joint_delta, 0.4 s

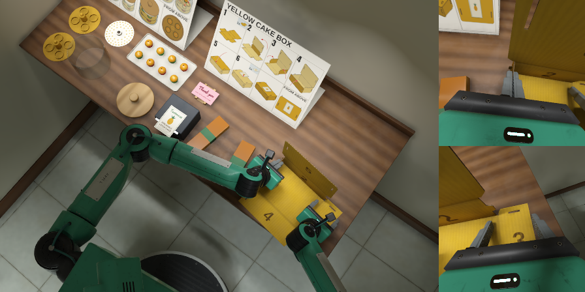R joints 78 69 -96 122 -149 67 88, 600 -372 18, 68 -18 -71, -30 -95 -5, 82. L joints 82 3 -91 87 -141 74 75, 665 -160 66, 68 -20 -71, -29 -96 -1, 1. Torso joints 566. Base. Camera 202 -279 1670, 25 19 -95, 49 -87 -5

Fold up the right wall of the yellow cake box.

R506506508506515492493498 L500498500500499499502499 B500500500
